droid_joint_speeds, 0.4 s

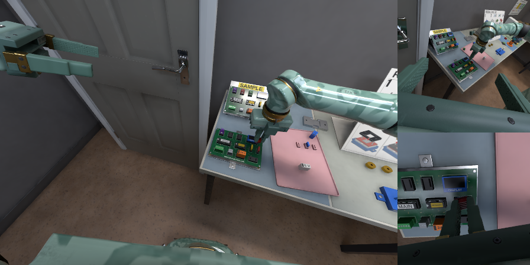R joints 89 39 -92 101 -130 101 33, 487 -180 76, 0 -1 -100, -3 -100 1, 12. L joints 21 79 11 124 -68 65 -41, 418 247 373, 38 -85 -37, -87 -46 16, 110. Torso joints 308. Base. Camera 152 8 515, 61 6 -79, 10 -100 0

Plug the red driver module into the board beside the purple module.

[0.20, -0.50, -0.26, -0.47, 0.28, -0.19, -1.84, 1.00, 0.00, 0.00, 0.00, 0.00, 0.00, 0.00, 0.00, 0.00, 0.000, 0.000, 0.000, 0.000]
